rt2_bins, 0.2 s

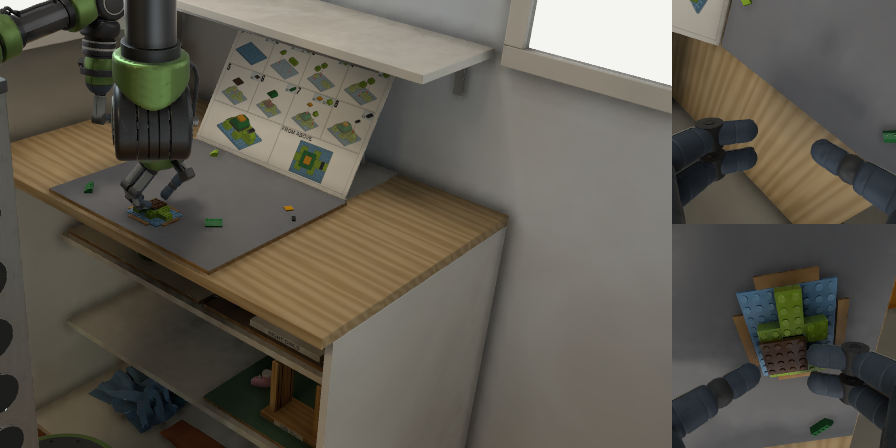R 343 84 26, -3 26 -97, -100 5 4, 33, tips 0 -26 129, 12 24 130, -12 24 130. L 402 250 142, 46 21 -86, -78 -37 -50, 38, tips 0 28 130, 12 -27 131, -12 -26 131. Base. Camera -642 -1063 779, 71 53 -46, 62 -78 8

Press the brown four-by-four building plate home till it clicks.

0 128 128 128 128 128 128 207 128 132 128 128 125 128 128 124 128 128 128 128 128 128 128 179 128 128 128 128 128 128 128 128 128 128 128 128
